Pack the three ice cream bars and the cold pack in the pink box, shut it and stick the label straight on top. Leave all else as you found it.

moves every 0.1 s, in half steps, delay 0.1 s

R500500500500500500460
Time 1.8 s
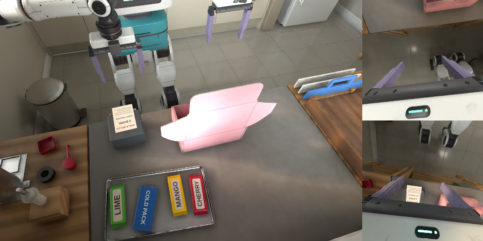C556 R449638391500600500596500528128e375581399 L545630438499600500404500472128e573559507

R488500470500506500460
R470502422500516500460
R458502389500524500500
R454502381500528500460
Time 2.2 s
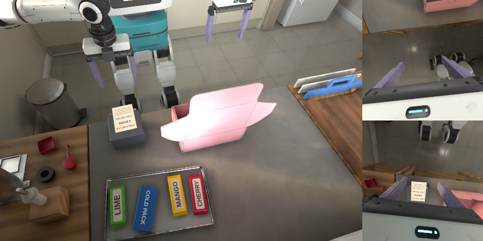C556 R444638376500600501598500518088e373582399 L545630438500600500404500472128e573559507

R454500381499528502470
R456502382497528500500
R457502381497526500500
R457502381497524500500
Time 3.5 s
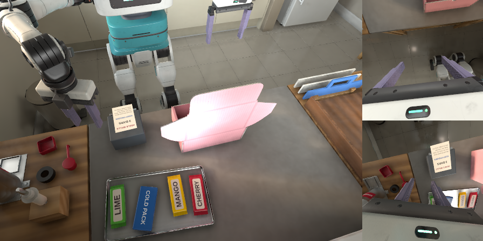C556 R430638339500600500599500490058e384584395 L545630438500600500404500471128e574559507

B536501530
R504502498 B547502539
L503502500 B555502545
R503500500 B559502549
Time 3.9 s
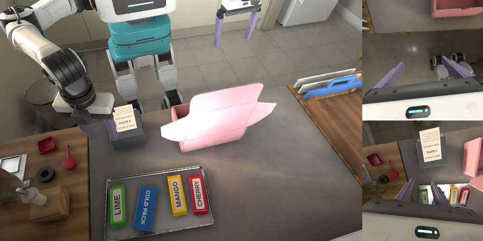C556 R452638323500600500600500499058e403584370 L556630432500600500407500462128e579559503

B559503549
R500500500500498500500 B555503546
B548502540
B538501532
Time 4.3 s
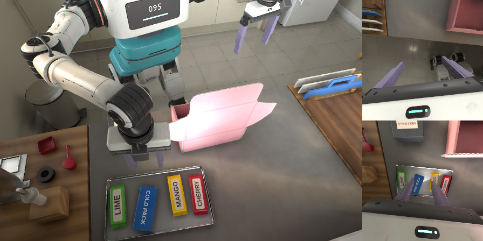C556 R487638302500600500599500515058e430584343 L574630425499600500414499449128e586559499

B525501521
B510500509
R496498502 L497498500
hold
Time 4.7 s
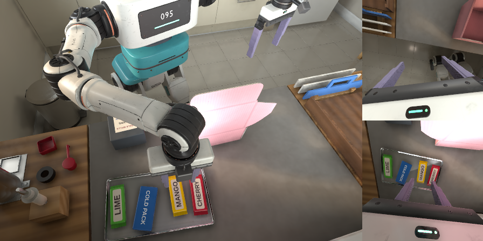C556 R500638295500600500598500520058e438584336 L581630423499600500417499445128e587559498

hold
hold
hold
hold
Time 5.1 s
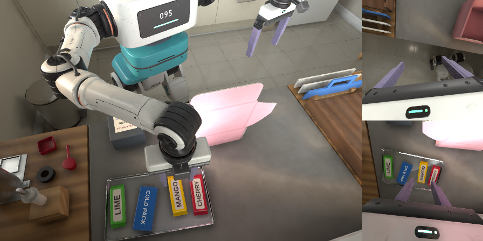C556 R499638296500600500598500520058e437584336 L580630423499600500416500445128e587559498

R501550498
R500600497
R498616496
R500598497
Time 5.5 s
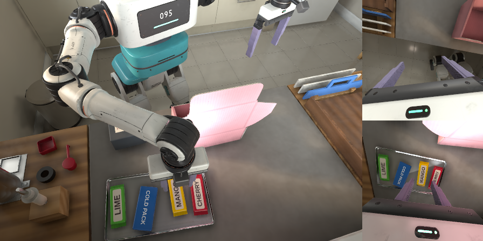C556 R499655295500600500598500520058e435592335 L580630423499600500416500445128e587559498

R502560501
R500524500
R501504498
hold
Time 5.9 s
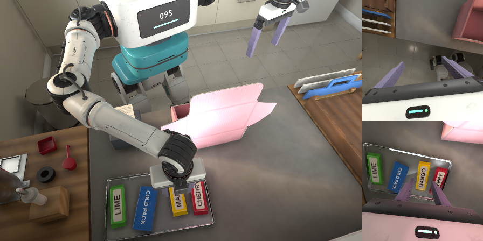C556 R499663295500600500598500520058e435596334 L580630423499600500417500445128e587559498

hold
R500500500500502500500
hold
hold
R499532502
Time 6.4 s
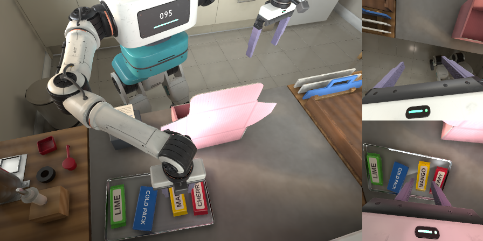C556 R499663295500600500598500519058e435596334 L580630423499600500417500445128e587559498

R497564503
R497572503
R499556502
R500530500
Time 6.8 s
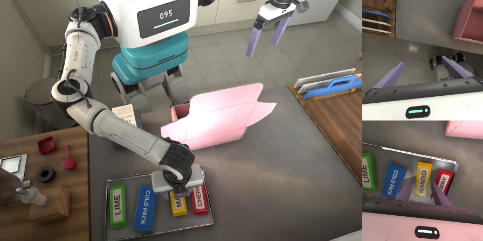C556 R499676295500600500598500519058e435602334 L580630423499600500416500445128e587559498

hold
R500502500
R500502500500500500484
hold
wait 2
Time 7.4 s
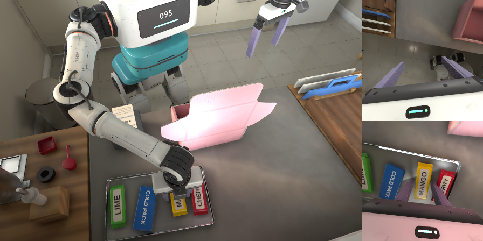C556 R499677295500600500598500519058e435603334 L580630423499600500417500445128e587559498

hold
hold
R500500500
R500490500
R500474500
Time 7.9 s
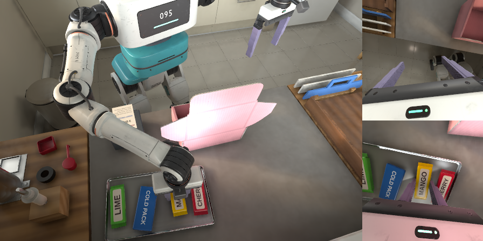C556 R499677295500600500598500519044e435602334 L580630423499600500417500445128e587559498

R500452500
R500442500
R500462500
R500488500
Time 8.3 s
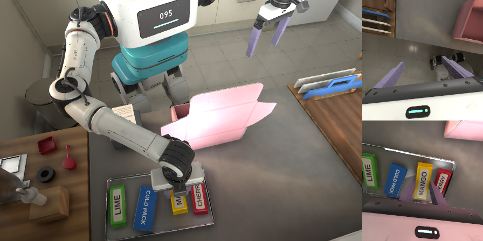C556 R499667295500600500598500519044e434598334 L580630423499600500417500445128e587559498

R500500500
hold
R495496503
R466480529
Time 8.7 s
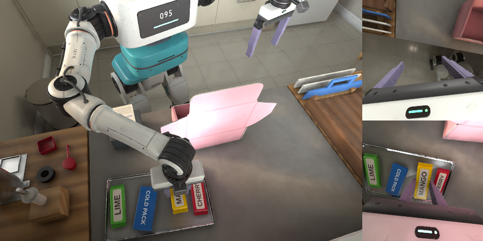C556 R499667296500600500598500519044e434598334 L580630423499600500417500445128e587559498

R435462555
R418452570500498500500
R417454574e392476513
R425462584502496501500
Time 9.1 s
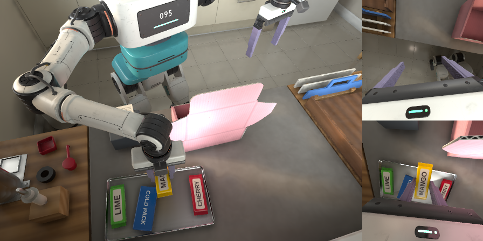C556 R483658309500600499598500520044e412594335 L580630423499600500416500445128e587559498

R435470594
R450476604503496500500
R468478610
R498478611502498501500
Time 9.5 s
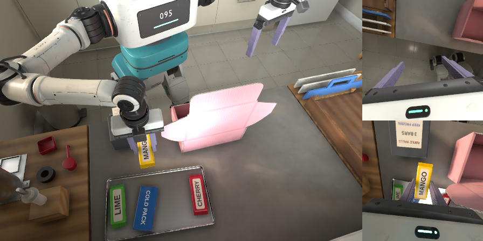C556 R472652331501600499598499522044e397592339 L580630423499600500417500445128e587559498

R529478608502496501500e532478492
R560486592e571474482
R586494572503498503500e603478477
R605504551503498500500e617486482
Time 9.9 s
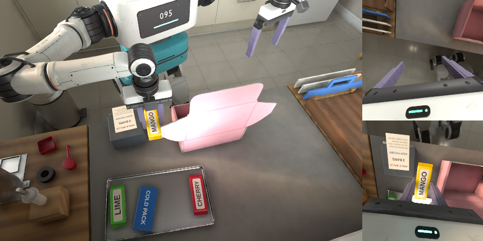C556 R483649350500600499597500524044e410588336 L580630423500600500417500445128e587559498

R612512533
R613520519501498498500
R611530512
R592550507501498498500
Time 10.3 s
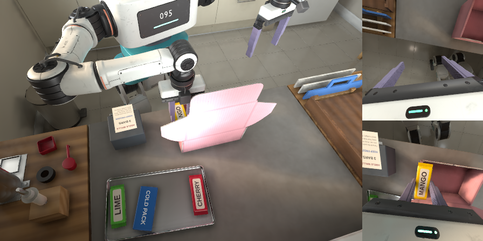C556 R507654356499600500597500525044e435588335 L580630423500600500417500445128e587559498

R568570501
R537584499
R511586499498498499500
R501574498
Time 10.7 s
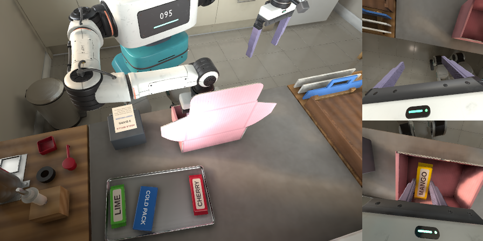C556 R516670356499600500597501526044e445597336 L580630423500600500416500445128e587559498

R500554500498500499511
R500528500
hold
hold
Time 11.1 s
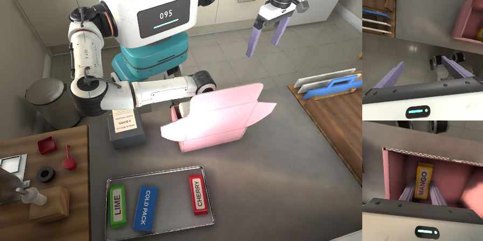C556 R517677356500600500597500526052e445600336 L580630423499600500416500445128e587559498

hold
hold
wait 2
R498464499e497472500
R498424499
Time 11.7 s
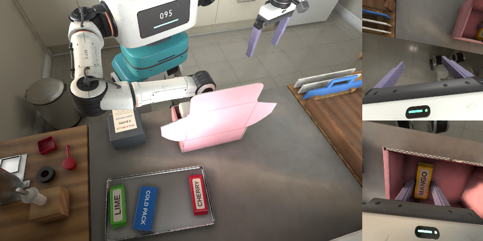C556 R516675356500600500597500526055e445598336 L580630423499600500417500445128e587559498

R500404500
R499402502500500500461
R494392501
R492382501502502501500
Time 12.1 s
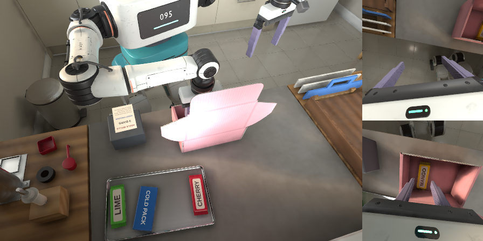C556 R516653356500600499597500526050e443587337 L580630423499600500416500445128e587559498

R488378498
R485378496500502500500
R484378487500504500500e490438515
R483380479e487420526
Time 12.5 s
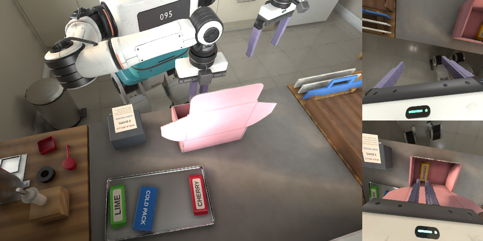C556 R513626355501600500597499524016e441575340 L580630423499600500416500445128e587559498

R484384466e484410536
R485390452500502500500e486418540
R485406429500504500500e494432539
R484426408499504502500e505450535
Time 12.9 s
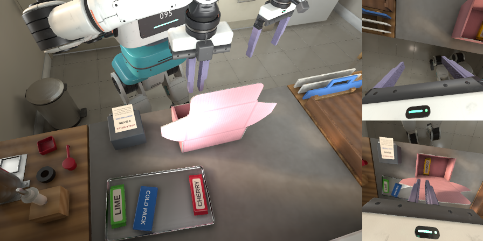C556 R510602344500600500598499522016e438558348 L580630423499600500417500445128e587559498

R488452390499504502500e520476523
R493478381e537502509
R495512378498504499500e545522495
R500542385497504500500
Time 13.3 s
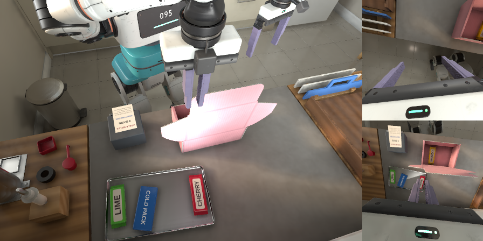C556 R508596320501600501598499520016e445557350 L580630423500600500417500445128e587559498

R506574410497504500500
R512602440499506502500
R515620468499506502500
R519626489497504500500
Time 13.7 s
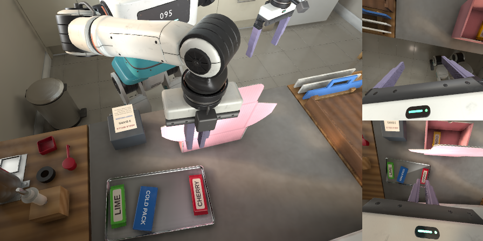C556 R510616306500600501599500516016e449567345 L580630423499600500416500445128e587559498

R521624493498504499500
R520622488498504499500
R520620472500504500500
R516616461500506500500
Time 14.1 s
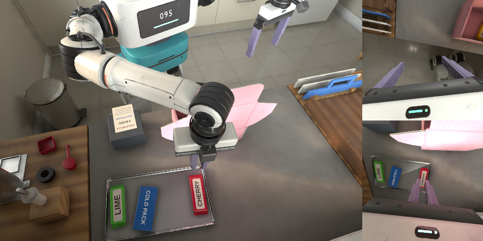C556 R514643302500600500599500513016e450579341 L580630423499600500417500445128e587559498

R513610462
R507598469498502499500
R504560483
R502524491
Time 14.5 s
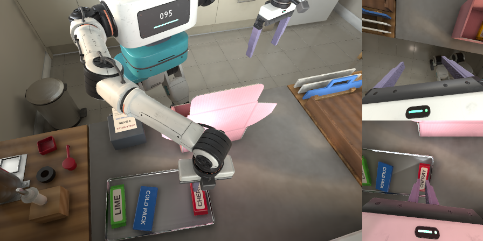C556 R516663296500600501599500511016e455591340 L580630423499600500417500445128e587559498

hold
hold
hold
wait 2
R501534498500498500500
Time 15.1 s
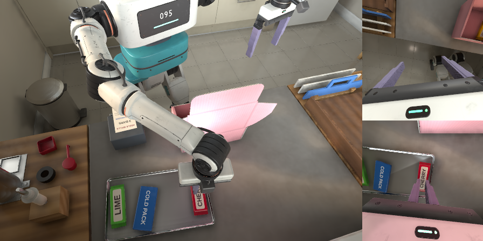C556 R516663296500600500599500511016e456591340 L580630423499600500417500445128e587559498

R503564500
R502560501500498500500
R500534500
R498516499
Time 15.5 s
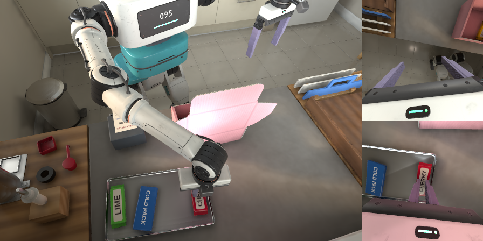C556 R516673296500600500599500512017e456597340 L580630423499600500417500445128e587559498

hold
R493512499
R486512499
R478512498
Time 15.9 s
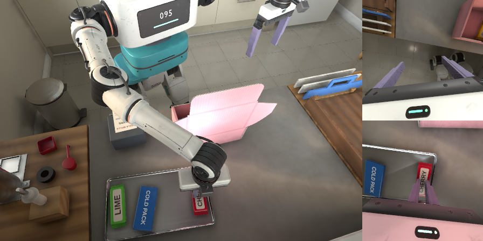C556 R516673296500600500599500512016e455596340 L580630423499600500417500445128e587559498

R481510498
R488502498
R493492499502500501540
R498476499500500500540
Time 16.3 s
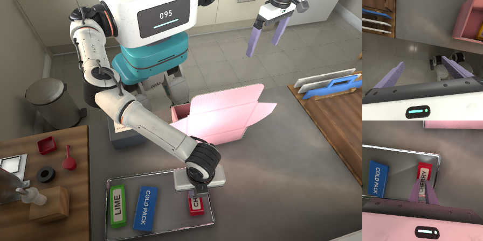C556 R513673295500600500599500512017e452596339 L580630423499600500417500445128e587559498

R503464500498500499540
R500472500500500500532
R500488500
R500496500
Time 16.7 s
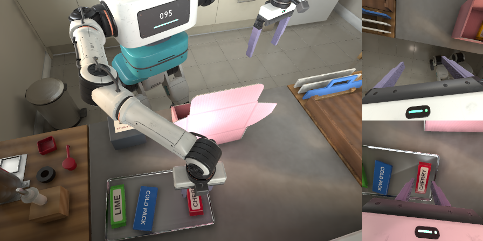C556 R512668295500600500599500512057e452593339 L580630423499600500417500445128e587559498

hold
hold
hold
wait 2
R500516500500502500500
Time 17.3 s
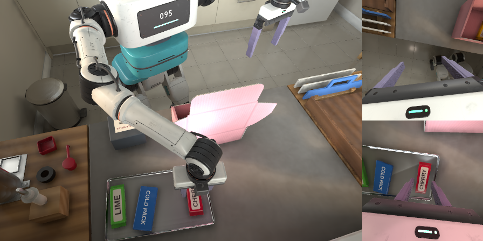C556 R512667295500600500599500512058e452593339 L580630423499600500417500445128e587559498

R500534500500504500500
R500548500
R499548502
R500530500
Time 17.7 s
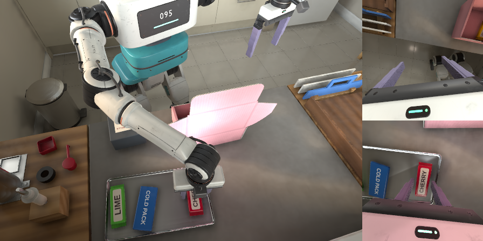C556 R512676295500600500599500511058e452597339 L580630423499600500417500445128e587559498

R500510500
hold
R500502500500500500483
hold
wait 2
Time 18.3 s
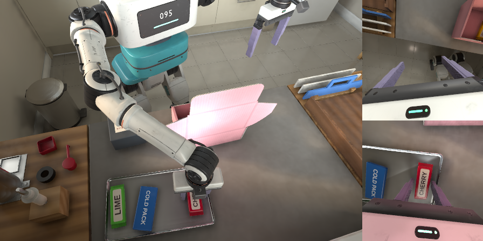C556 R512677295500600500599500511058e452598338 L580630423499600500417500445128e587559498

hold
hold
R500500500
R500488500
R500472500
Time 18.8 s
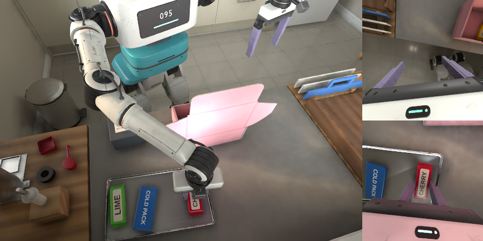C556 R512677295500600500599500511044e452598338 L580630423499600500417500445128e587559498

R502452501
R502446501
R500462500
hold
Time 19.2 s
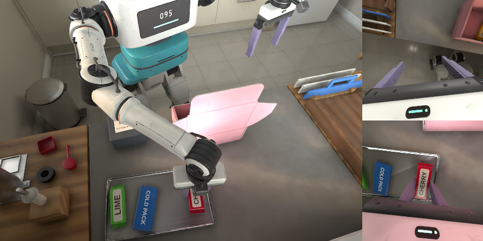C556 R512667295500600500599500511044e451593339 L580630423499600500417500445128e587559498

hold
hold
hold
R470470486500496500500
R441444478500492500500
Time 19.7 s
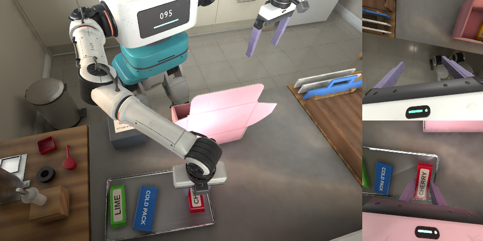C556 R510665294500600500599500512044e449592338 L581630423499600500417500445128e587559498

R422450501e410454484
R420476536500496500500
R415488558502496501500
R411490572502496501500
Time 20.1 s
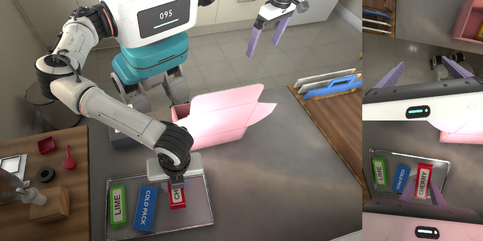C556 R493658300500600499599500516044e426583335 L580630423499600500417500445128e587559498

R411488585
R416486594502498501500
R429484602504496501500e409492524
R448480610503496500500e429490525
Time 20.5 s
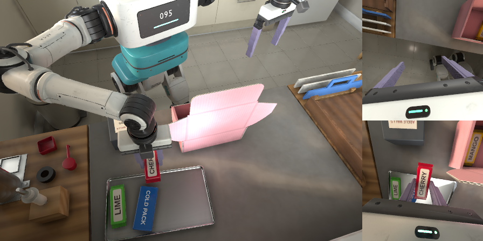C556 R475655319501600499598499518044e402581339 L580630423499600500417500445128e587559498

R474476615502496501500e461488517
R510476616e503480505
R546480606503496503500e546468494
R581486588502496501500
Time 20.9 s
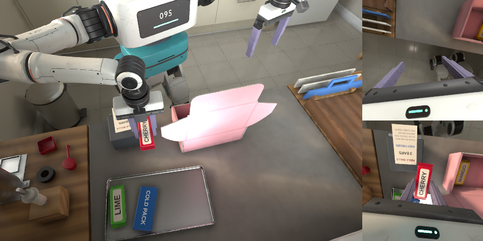C556 R476650344500600499598500521044e401577341 L580630423499600500417500445128e587559498

R603494570502496501500
R615502551
R621506538501498498500e627488499
R625512529e625496508
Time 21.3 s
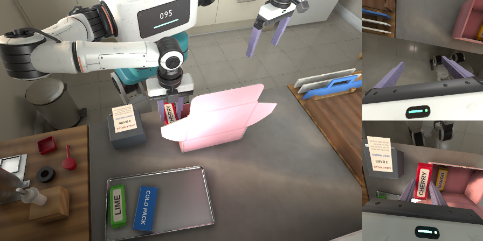C556 R499650356499600500597501523044e427572339 L580630423500600500417500445128e587559498

R628516523500498497500e626506516
R627520517500496497500e621518522
R622530514e611528528
R611548509e599536531
